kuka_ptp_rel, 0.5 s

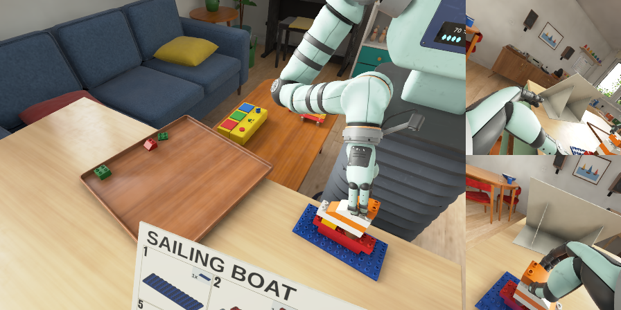R joints 16 25 -34 132 42 -101 93, 385 -72 148, 3 38 -92, 100 -6 1, 26, tips 12 21 104, 16 59 105, 4 59 105. L joints 2 79 -45 106 24 39 96, 361 279 153, 10 -98 -16, -99 -11 5, 81, tips 13 10 103, 18 -89 104, 3 -89 105. Torso joints 288. Base. Camera 754 -138 549, -61 -38 -70, -53 85 0

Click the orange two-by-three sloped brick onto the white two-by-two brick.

R: PTP_REL {A1 -0.24, A2 -0.47, A3 -0.39, A4 -0.87, A5 -0.52, A6 -0.02, A7 0.27}
R: GRIP(10.7)
